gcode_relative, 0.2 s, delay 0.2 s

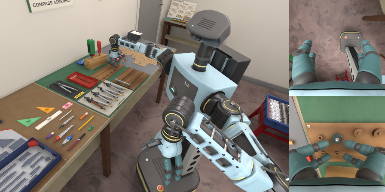R 247 -713 12, 0 0 -100, 76 65 0, 29, tips 19 -23 109, 19 22 110, -19 22 109, -19 -23 109. L 369 289 224, 1 0 -100, 0 -100 0, 112, tips 19 66 131, 19 -66 131, -19 -66 131, -19 66 131. Base. Camera 597 520 731, -37 -69 -62, -91 39 11

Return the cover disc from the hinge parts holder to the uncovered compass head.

T1 G91 G1 X0.3 Y0.4 Z-6.2 A-0.2 B-0.1 C-0.3 S29.6
